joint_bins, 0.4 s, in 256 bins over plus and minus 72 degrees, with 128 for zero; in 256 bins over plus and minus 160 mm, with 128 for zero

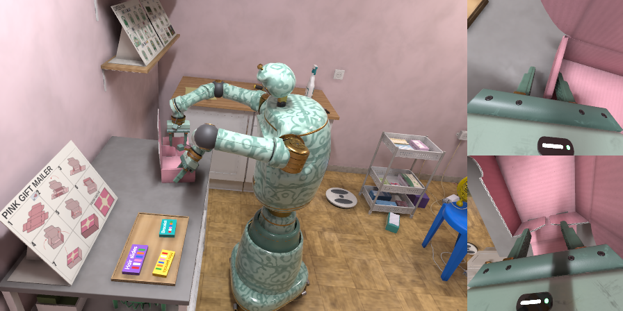R joints 100 43 -94 97 122 -103 -12, 525 -220 80, 0 0 -100, 99 13 0, 60. L joints 111 -1 -123 100 90 -95 150, 517 15 37, 59 23 -77, 23 -97 -11, 39. Torso joints 272. Base. Camera 419 1193 877, -11 -85 -51, -99 7 10

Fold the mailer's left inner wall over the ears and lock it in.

128 128 128 128 128 128 128 140 126 127 127 127 126 129 129 88 128 128 128 128
